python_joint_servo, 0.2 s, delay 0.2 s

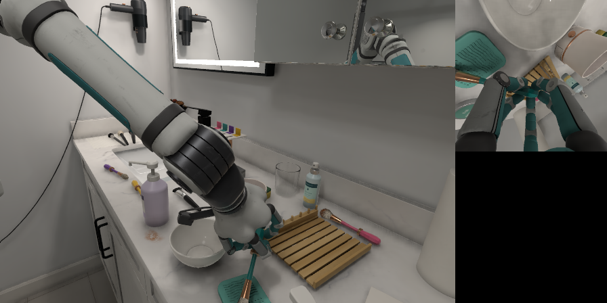R joints 86 45 83 50 44 -79, 235 -682 95, 55 -25 -80, 57 -58 58, 23, tips 0 -23 145, 14 -5 146, 11 16 144, -10 12 146, -21 -4 145. Torso joints 700. Base. Camera -173 -737 415, 90 27 -34, 29 -96 2
arm.servo_j([1.508, 0.788, 1.454, 0.869, 0.764, -1.387])
arm.gripper.move(0.023)
arm.move_thumb(0.000, -0.023, 0.145)
arm.move_index(0.014, -0.005, 0.146)
arm.move_middle(0.011, 0.016, 0.144)
arm.move_ring(-0.010, 0.012, 0.146)
arm.move_little(-0.021, -0.004, 0.145)
torso.move(0.700)
base.move(0.000, 0.000, 0.000)

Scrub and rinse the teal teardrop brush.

arm.servo_j([1.464, 0.797, 1.438, 0.870, 0.740, -1.350])
arm.gripper.move(0.007)
arm.move_thumb(-0.001, -0.013, 0.141)
arm.move_index(0.000, 0.003, 0.137)
arm.move_middle(0.008, 0.012, 0.141)
arm.move_ring(0.000, 0.003, 0.138)
arm.move_little(-0.006, -0.012, 0.139)
